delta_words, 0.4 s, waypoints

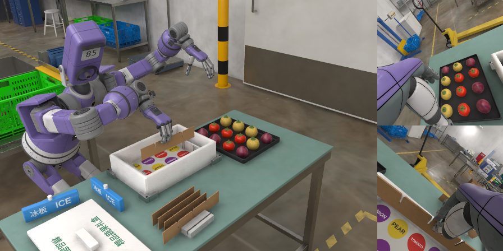R -119 736 1318, 10 99 -11, 77 -14 -62, 0, tips 16 41 124, 22 54 125, 5 52 124, -13 51 121. L 25 603 1689, 0 100 0, -89 0 45, 96, tips 15 12 123, 21 -106 124, 4 -106 125, -13 -107 122. Base. Camera 905, -2 46 89, 100 4 0

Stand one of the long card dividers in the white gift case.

R left 5 down 39 away 15 tipaway 0t503531484i497479490m500493497r500497499 L near 1
